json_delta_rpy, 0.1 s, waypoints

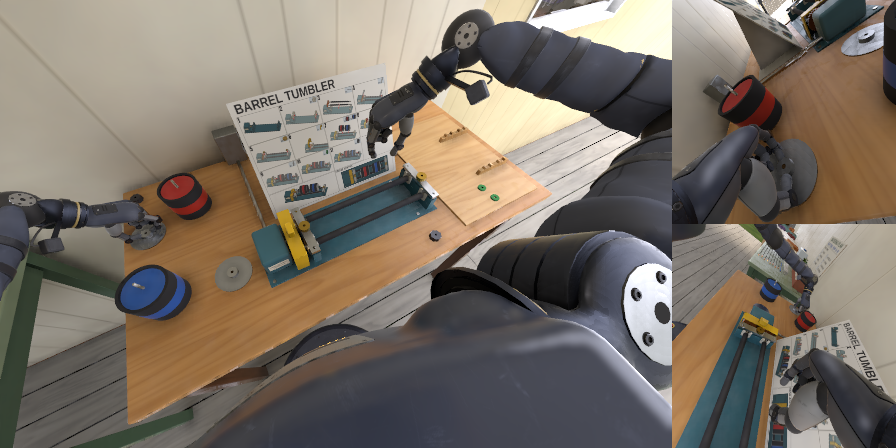R 431 -300 1041, 0 0 -100, 28 96 0, 17, tips 15 24 125, 16 69 126, 7 43 74, -9 40 66, -21 39 59. L 610 313 839, -1 0 -100, -26 97 0, 10, tips 17 -28 107, 19 -63 108, 7 -44 67, -9 -40 60, -21 -40 54. Base. Camera 112 -29 1387, 47 -22 -85, -43 -90 0

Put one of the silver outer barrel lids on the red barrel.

{"right": {"position": {"x": 0.5, "y": -0.2, "z": -0.5}, "thumb": {"thumb_x": 0.1, "thumb_y": -0.7, "thumb_z": 0.2}, "index": {"index_x": 0.5, "index_y": -0.4, "index_z": 0.0}, "middle": {"middle_x": 0.0, "middle_y": 0.1, "middle_z": 0.2}, "ring": {"ring_x": 0.0, "ring_y": -0.9, "ring_z": -0.7}, "little": {"little_x": 0.2, "little_y": 0.0, "little_z": -0.5}}, "left": {"position": {"x": 0.0, "y": 0.0, "z": 20.0}, "rotation": {"roll": -0.2, "pitch": -0.4, "yaw": 0.0}, "grip": 0.00, "thumb": {"thumb_x": 0.8, "thumb_y": -6.4, "thumb_z": -3.8}, "index": {"index_x": 1.6, "index_y": 10.9, "index_z": -4.8}, "middle": {"middle_x": 0.0, "middle_y": 0.0, "middle_z": -1.6}, "ring": {"ring_x": -0.1, "ring_y": -0.6, "ring_z": -1.7}, "little": {"little_x": 0.0, "little_y": 0.0, "little_z": -1.7}}, "base": {"forward": 0.1, "left": 0.0, "turn_left": 0.0}}
